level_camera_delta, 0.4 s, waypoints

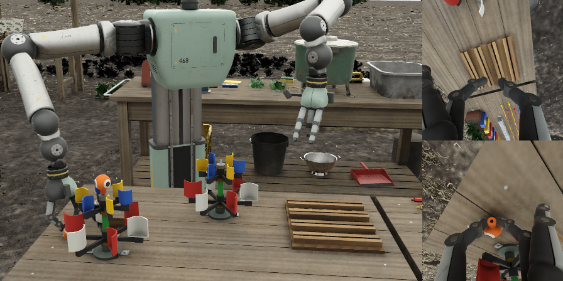R -426 673 1230, 11 99 -12, 76 0 65, 11, tips 0 -16 145, 23 85 143, 0 12 146, -23 83 143. L 310 416 1331, 0 100 -1, 45 1 89, 18, tips 0 18 145, 23 -102 129, 0 -17 147, -23 -101 131. Base. Camera 1550, 0 31 95, 100 -1 0

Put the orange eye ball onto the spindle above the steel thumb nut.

R498469503500500500489t500505498i500506496m500492496r500499500 L500500500500500500501t500500500i500501501m500500500r500498498 B500500500
